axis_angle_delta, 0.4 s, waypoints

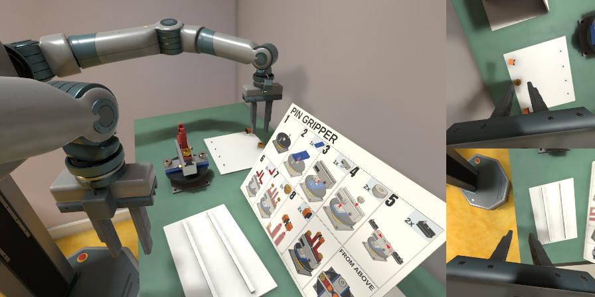R 486 -218 148, 0 0 -100, 99 10 0, 44. L 771 313 91, -1 -1 -100, -98 -20 1, 38. Base. Camera 666 -472 519, -4 84 -55, 100 2 -3

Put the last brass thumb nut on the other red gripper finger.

right position: 0.0 0.0 0.0; rotation: 0.93 0.38 0.04 0.1
left position: 1.0 0.7 -6.8; rotation: 0.04 -0.11 0.99 6.0
base: 0.0 0.0 0.0
